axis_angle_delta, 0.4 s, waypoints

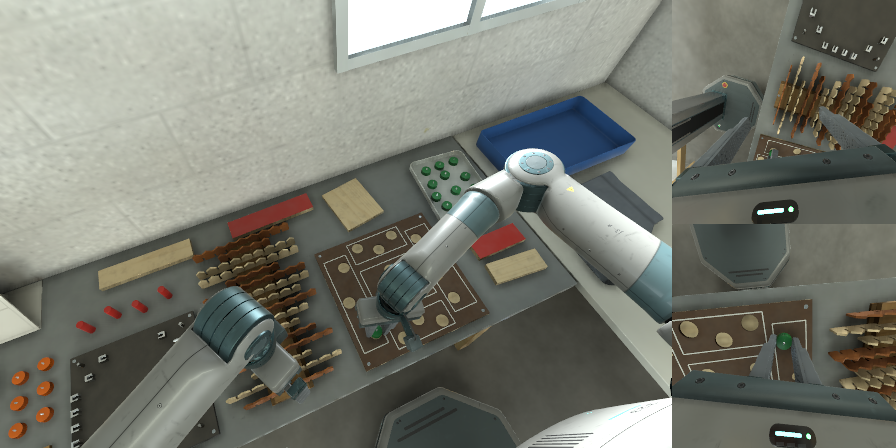R 428 131 36, 3 10 -99, 24 96 11, 28. L 405 361 217, 0 0 -100, 90 43 0, 128. Base. Camera 245 292 880, 50 -19 -85, -41 -91 -3

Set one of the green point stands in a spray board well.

right position: 0.0 0.0 -0.6; gripper: 1.8
base: 0.0 0.0 0.0
